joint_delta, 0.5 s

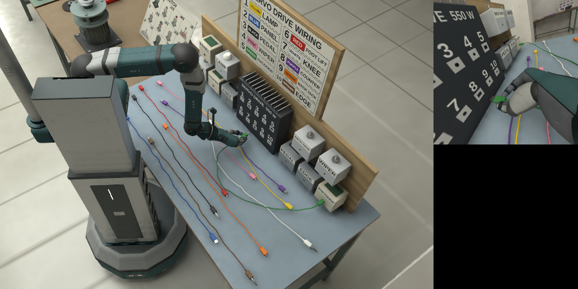R joints 94 73 111 -66 73, 62 -557 850, 54 -66 -53, -80 -59 -8, 3, tips 15 34 124, 16 60 125, 6 44 64. Torso joints 766. Base. Camera -945 -398 2158, 59 -3 -80, -4 -100 0

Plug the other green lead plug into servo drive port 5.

R572355575557495497t501509497i502490497m500501499 B500500500
